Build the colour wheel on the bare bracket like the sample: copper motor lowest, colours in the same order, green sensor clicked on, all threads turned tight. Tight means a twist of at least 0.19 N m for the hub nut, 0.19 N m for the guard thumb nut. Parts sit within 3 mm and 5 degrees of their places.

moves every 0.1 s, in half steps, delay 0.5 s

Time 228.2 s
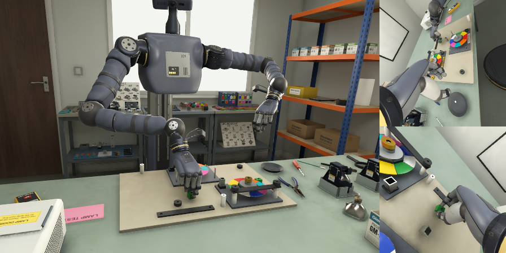C513 R505596430500600500554500416004t515534624i515562625m506544564r490541557l478541552e412541463 L580561508500600500565500576034t515478624i524429626m506428625r490460566l479461559e605491600

R518492571502416499500 L529500516
R516498572500416500500 L513500508
R517500570501416502500
R517502570503416500500
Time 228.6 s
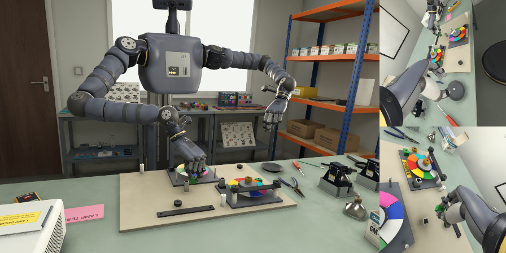C513 R506586438499600499589500454004t515534624i515562625m506545563r490542556l478542551e405532457 L594561516500600500565501576034t515478624i524429626m506428625r490460566l479461559e603488606

R517500570502416499500
R517500570500416500500
R518500571500416500500
R519502576501416502500
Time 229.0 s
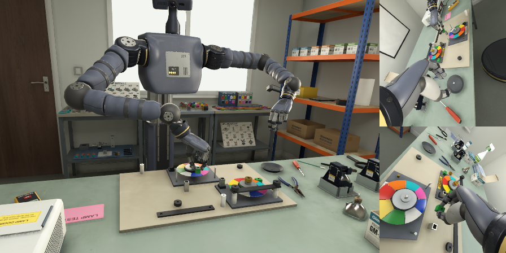C513 R510584453500600498599500515004t515534624i515562625m506545563r490542556l478542551e407524451 L599561519500600500565501576034t515478624i524429626m506428625r490460566l479461559e602486608

R518502579500416500500
R520508580500416500500
R518516574500418500500
R514526559500424500500e594504523
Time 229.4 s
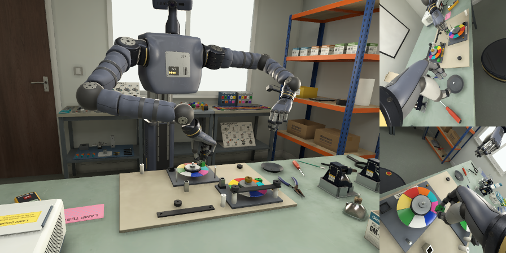C513 R514584468501600499571500570004t515534624i515562625m506545563r490542556l478542551e419523447 L599561519500600500565500576034t515478624i524429626m506428625r490460566l479461559e602486608

R511534542500436500500
R505536521500456500500
R502528509500474500500
R498514501
